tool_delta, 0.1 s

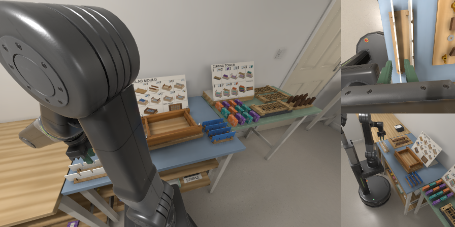R -349 490 307, 1 100 1, -23 -1 97, 26. Base. Camera 1491, 0 62 78, 100 0 0

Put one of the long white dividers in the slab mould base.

R503498502500501498500 B500500500
